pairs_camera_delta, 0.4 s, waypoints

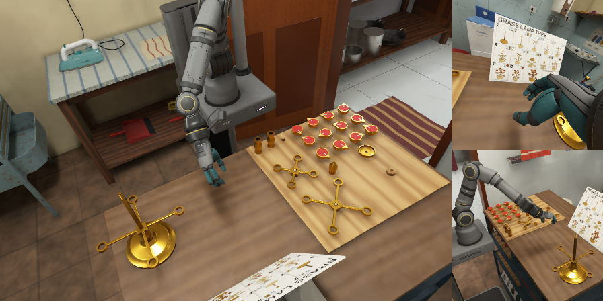R -12 70 850, 52 64 57, -13 72 -69, 36, tips 13 15 104, 18 64 105, 4 64 105. Base. Camera 830, -12 -69 -71

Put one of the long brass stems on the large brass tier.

position x=+59 y=-40 z=+68 rotation rx=-3.0 ry=-18.6 rz=-21.9 grip=-1 thumb thumb_x=+0 thumb_y=+0 thumb_z=+0 index index_x=+0 index_y=+0 index_z=+0 middle middle_x=+0 middle_y=+0 middle_z=+0 | base forward=+0 left=+0 turn_left=+0.0
